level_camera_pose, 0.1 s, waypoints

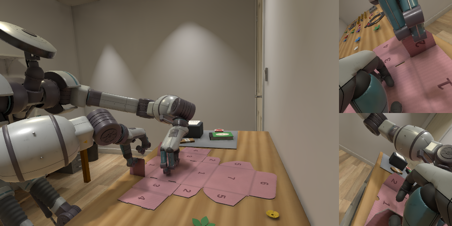R -128 288 770, 17 93 32, 44 -36 82, 19, tips 24 29 133, 26 82 135, 9 54 93. L -13 349 775, 0 100 -1, 35 1 94, 21, tips 24 -30 134, 25 -88 135, 9 -54 92. Base. Camera 351, -1 16 99, 100 6 0
R468572443517593532544464582019t500500500i500500500m500500500 L497587444500600499535501594021t500500500i500500500m500500500 B500500500

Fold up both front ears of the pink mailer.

R470575446525586545541449575016i500494500 L497589444500600500536500593025t500501500i499495503
